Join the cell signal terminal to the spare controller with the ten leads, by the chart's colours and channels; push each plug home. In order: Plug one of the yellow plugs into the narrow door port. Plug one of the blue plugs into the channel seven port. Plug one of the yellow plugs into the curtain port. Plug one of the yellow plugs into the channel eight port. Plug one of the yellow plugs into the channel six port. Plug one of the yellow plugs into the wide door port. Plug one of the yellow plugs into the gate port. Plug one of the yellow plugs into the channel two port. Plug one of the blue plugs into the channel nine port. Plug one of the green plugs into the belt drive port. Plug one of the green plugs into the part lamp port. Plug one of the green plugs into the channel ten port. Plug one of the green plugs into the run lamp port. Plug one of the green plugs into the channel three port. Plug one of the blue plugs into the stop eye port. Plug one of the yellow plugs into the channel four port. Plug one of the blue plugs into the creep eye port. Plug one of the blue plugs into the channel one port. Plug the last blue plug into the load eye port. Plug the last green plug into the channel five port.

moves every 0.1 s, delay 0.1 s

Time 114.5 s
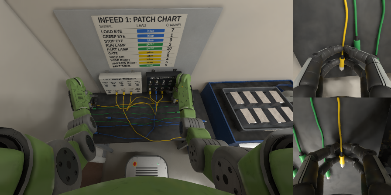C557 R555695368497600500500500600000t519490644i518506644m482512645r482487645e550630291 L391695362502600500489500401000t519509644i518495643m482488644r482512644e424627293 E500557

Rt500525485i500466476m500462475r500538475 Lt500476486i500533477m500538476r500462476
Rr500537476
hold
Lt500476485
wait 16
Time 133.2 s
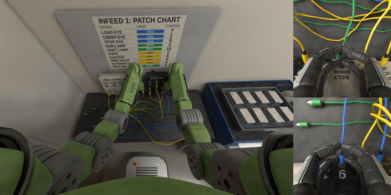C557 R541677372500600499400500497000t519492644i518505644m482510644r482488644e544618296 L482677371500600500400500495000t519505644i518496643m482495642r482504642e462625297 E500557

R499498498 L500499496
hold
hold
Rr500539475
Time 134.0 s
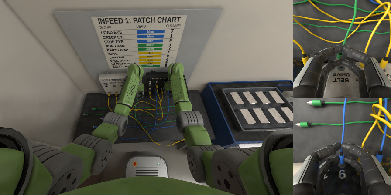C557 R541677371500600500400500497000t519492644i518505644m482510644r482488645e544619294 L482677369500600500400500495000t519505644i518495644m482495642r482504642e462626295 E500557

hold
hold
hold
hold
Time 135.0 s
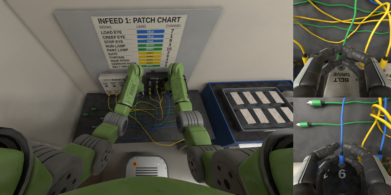C557 R541677371500600500400500497018t519483646i518516646m482517647r482483647e544619294 L482677369500600500400500495000t519505644i518495644m482495642r482504642e462626295 E500557

R500500499t500498500i500504500m500503500r500498500
hold
Ri500499500m500499500r500501500 L500500496
Rt500501500 L500500491
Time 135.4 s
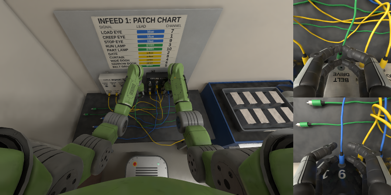C557 R541677371500600500400500497020t519482646i518518646m482518646r482482647e544619294 L482677369500600500400500495000t519505644i518495644m482495642r482504642e462626295 E500557

L500500487
L500500485
L500499488
hold
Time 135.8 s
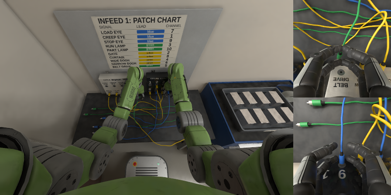C557 R541677371500600500400500497019t519483646i518518647m482518646r482483647e544619294 L482677364500600501400500495000t519505644i518495644m482495642r482504642e461628290 E500557

L500500498
hold
hold
hold
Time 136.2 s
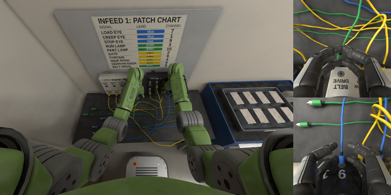C557 R541677371500600500400500497019t519483646i518518647m482518646r482483647e544619294 L482678364500600500400500495000t519505644i518495644m482495642r482504642e461628290 E500557

hold
R499499498
R499499498
hold
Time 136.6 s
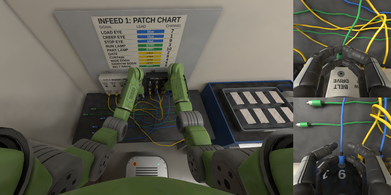C557 R541677371500600500400500497019t519483646i518518647m482518646r482483647e544619294 L482678364500600500400500495000t519505644i518495644m482495642r482504642e461628290 E500557

hold
R500493495500501500500 L498493493500496500500
R501486490500503500500 L495486485500492500500
R503483482500507500500 L491479477500489500500
R506485474500511500500 L487477472500486500500
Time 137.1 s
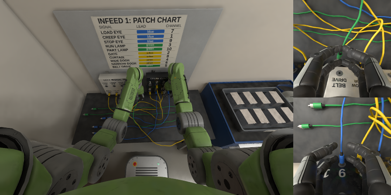C557 R541674368500600500400500500019t519483646i518518647m482518646r482483647e544619290 L481674360500600500401500488000t519505644i518495644m482495642r482504642e460629286 E500557

R510492468500516500500 L479479470500481500500
R514500464499520500500 L470485471499478500500
R516505462499522500500 L462494475499475500500t500476485
R516506462499522500500 L457501479499474500500
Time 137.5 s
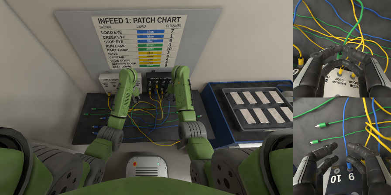C557 R546672354500600500404500528019t519483646i518518647m482518646r482483647e546624278 L469666348500600501410501457000t519506644i518495644m482495642r482504642e454631277 E500557

R515507462499522500500 L454505480499474501500
R515508460499522500500 L452506480499474501500
R516508458499522500500 L452507480499475501500
R516509457499521500500 L452508480499475500500
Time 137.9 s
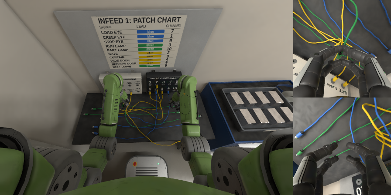C557 R552674340500600500415499553019t519483646i518518647m482518646r482483647e548629262 L452668341500600500428500430000t519505644i518495644m482495642r482504642e448634268 E500557

R515510457499519500500 L452509481500475501500
R514511457499518500500 L452511482500476501500
R513512457498517500500 L452513484500479501500
R513512457498516501500 L453514485499481501500
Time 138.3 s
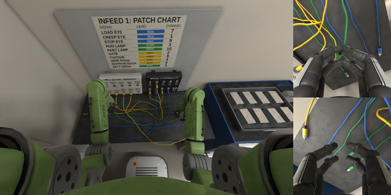C557 R558678322499600500433499574019t519483646i518518647m482518646r482483647e547632246 L432673334500600500456500410000t519505644i518495644m482495642r482504642e444638263 E500557

R513512457499515501500 L454516487499482501500
R512512457499514500500 L456517488500484501500
R511511460499513500500 L458519488500485501500
R510510465499512500500 L462519489500487501500
